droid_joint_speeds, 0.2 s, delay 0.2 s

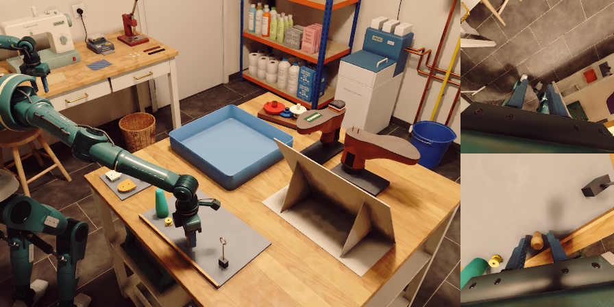R joints 103 111 -134 28 -64 72 -35, -44 -811 43, 0 0 -100, -78 -63 0, 41. L joints 103 31 -108 96 -80 78 -103, 472 121 162, 0 1 -100, 24 -97 -1, 38. Torso joints 399. Base. Camera -789 -1179 985, 76 24 -60, 30 -95 0

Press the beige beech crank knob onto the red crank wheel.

[-0.03, 0.01, 0.02, 0.03, 0.00, -0.01, 0.02, 0.98, 0.00, 0.00, 0.00, 0.00, 0.00, 0.00, 0.00, 0.65, 0.000, 0.000, 0.000, 0.00]
